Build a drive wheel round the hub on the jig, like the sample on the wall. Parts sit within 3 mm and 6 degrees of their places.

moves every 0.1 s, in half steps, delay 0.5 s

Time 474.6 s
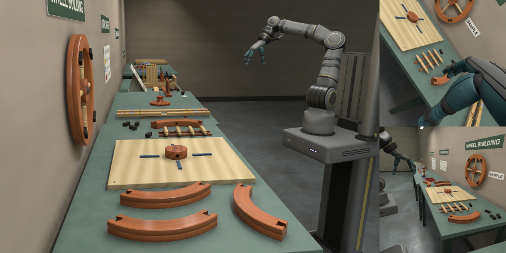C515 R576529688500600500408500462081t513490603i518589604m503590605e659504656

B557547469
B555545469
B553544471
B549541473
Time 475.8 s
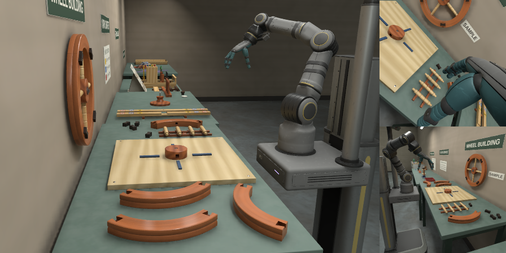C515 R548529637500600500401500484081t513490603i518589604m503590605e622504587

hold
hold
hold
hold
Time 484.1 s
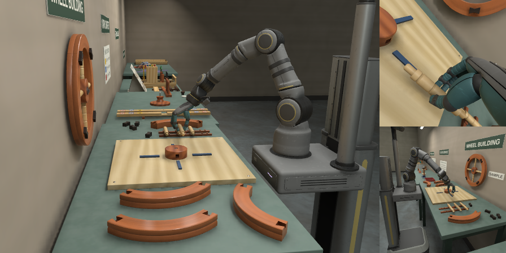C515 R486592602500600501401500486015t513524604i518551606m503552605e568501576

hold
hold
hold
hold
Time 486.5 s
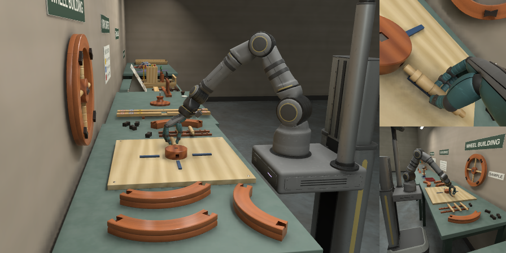C515 R480601589501600496401500488015t513524604i518550606m503552605e562504577

R502500486
R502500483
R502500486
R502500486
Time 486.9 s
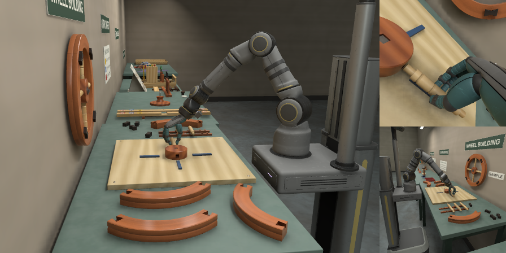C515 R480602588501600496401500490015t513524604i518550606m503552605e562504577

R501500487
R501500490
hold
hold
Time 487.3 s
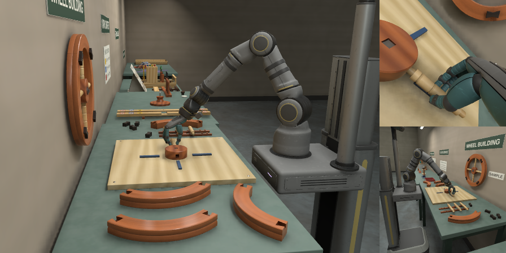C515 R480602586501600496401500490015t513524604i518550606m503552605e562504576

hold
R500502500t501505499i499495498m500499499
Rt501500500i500499500m500499500
Rt500499500i500501500m500501500
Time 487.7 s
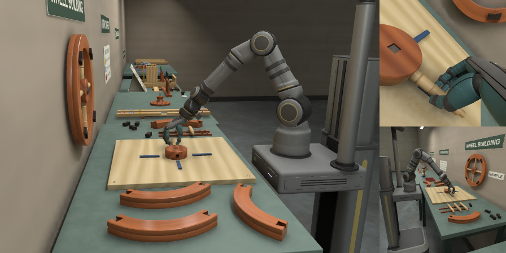C515 R480602584501600496401500490015t512524604i518550606m503552605e562503575

R500502500t500499500i500502500m500502500
Rt500498500i500502500m500503500
R500496500t500497500i500503500m500503500
R499476502t500492500i500511500m500509500
R498452506t500487500i500515500m500513500
R492434530t500491500
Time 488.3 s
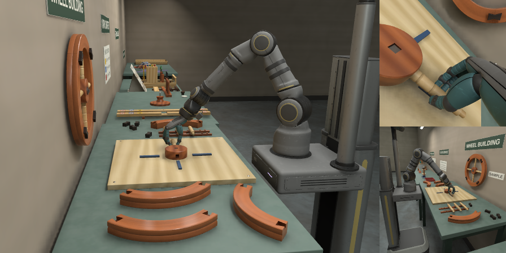C515 R480602584501600496401500490017t512523605i518551606m503552605e562503575

R488428559
R481444598503498500500
R477464623m500501500
R474484642
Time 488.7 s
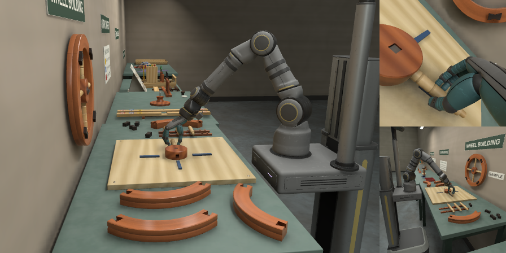C515 R481601584501600496401500490025t512519605i518556606m503557605e563503575

R473494646502498501500
R473498649
R473500646502496501500
R473506646
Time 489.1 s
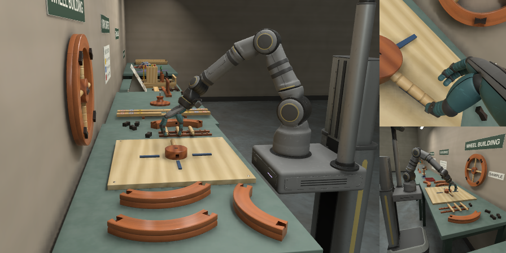C515 R479591592500600497401500489045t512510605i518568606m503568605e565502573

R474514642504496501500
R477530626
R481542603
R486552568
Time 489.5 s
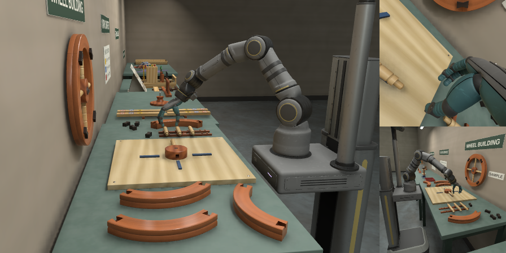C515 R474589615501600497401500488046t512510605i518568606m503568605e559508583

R491554537
R497540516
R499520504502500501500
hold
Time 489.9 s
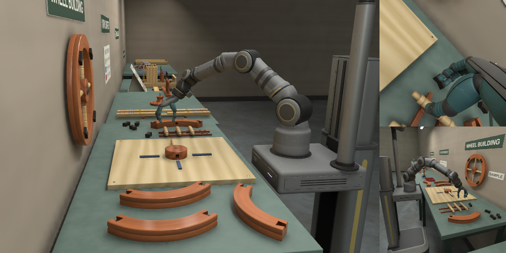C515 R470591638501600498401501486046t512510605i518568606m503568605e551523595

hold
hold
hold
hold
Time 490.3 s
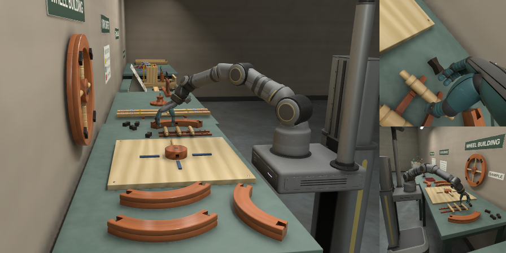C515 R469599647500600499401500486046t512510605i518568606m503568605e548534601

R498498499
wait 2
R498516499t500505500i500495500m500495500
R498530499503498500500
R498534499t500505500i500494500m500495500
R500526500t500504500i500493499m500495500
R500514500t500504500i500493499m500495500
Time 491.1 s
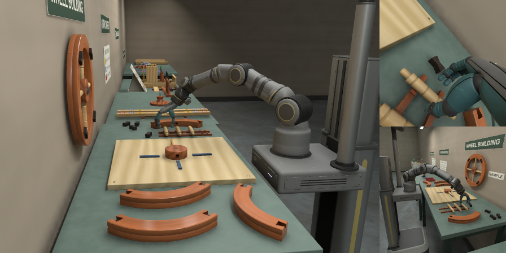C515 R468600647500600499401500486046t512510605i518568606m503568605e548534601

Rt500504500i500494500m500495500
Rt500505500i500496500m500495500
Rt500505500i500496500m500495500
Rt500505500i500495500m500495500
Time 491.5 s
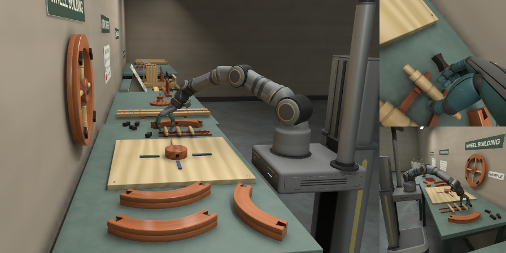C515 R468604647500600501401500485035t512515605i518562606m503563605e548535601

Rt500505500i500495500m500495500
Rt500505500i500495500m500495500
Rt500500499i499499500m500495500
Rt501505499i499497499m500499499
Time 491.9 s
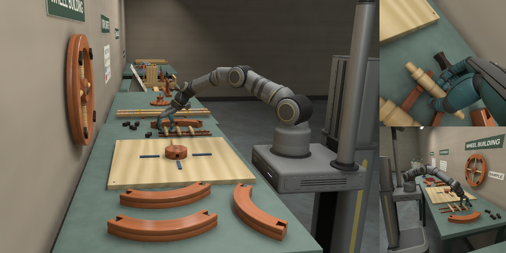C515 R468605647500600501401500485024t512520605i518555605m503556605e548536602

Rt501510498i499495498m500499499
Rt501513496i500493497m500499498
Rt501512497m500497499
Rt501512497i500491498m500495499
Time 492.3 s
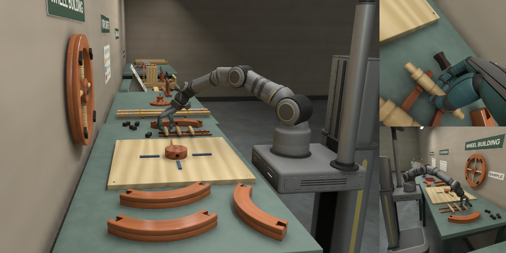C515 R468605647500600501401500485016t512523605i518551606m503552606e548536602

Rm500495498
R498484499
R500456497
R498432477
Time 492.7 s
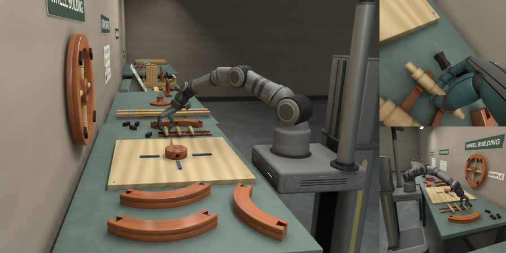C515 R468605647500600501401500485015t513525604i518551605m503552605e548536602

R499422441
R497434397
R499456361
R503478341
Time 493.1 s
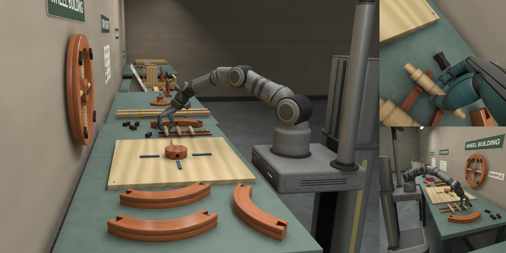C515 R468604647500600501401500485014t513524605i518550606m503551605e548536602

R509492332498502499500
R513498330
R516500330
R520500331
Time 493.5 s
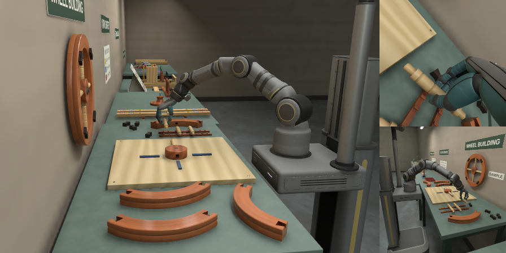C515 R468593637500600501401500485014t513524605i518550606m503551605e550526596

R524500333
R530500332
R533500332
R537500336
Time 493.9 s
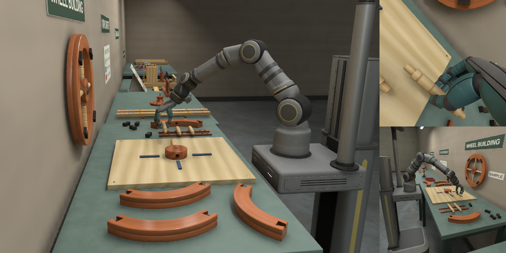C515 R469591610500600501401500486014t513524605i518550606m503551605e555511583

R540500339
R545500340
R547502339
R548510348
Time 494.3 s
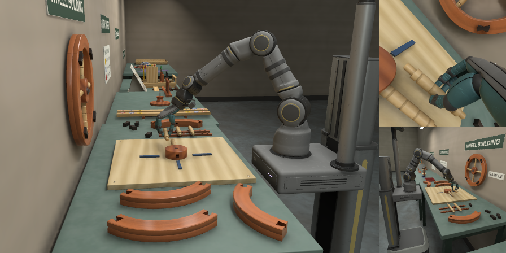C515 R473591582500600501401500486014t513524605i518550606m503551605e561503572

R545524364
R536538396
R523552435
R512548468
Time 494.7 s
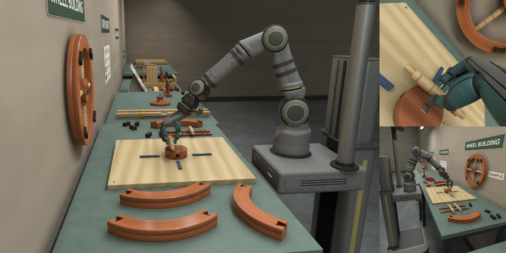C515 R480591556500600501401500486014t513524605i518550606m503551605e568499561

R504532490
Rt500512497i499492497m501497499
hold
hold
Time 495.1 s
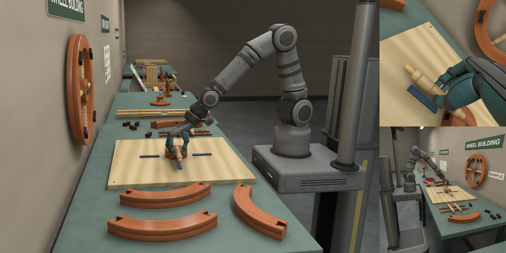C515 R487596535500600501401500486014t513524605i518550606m503551605e572498552

R500500500
hold
hold
R497502503497508500500
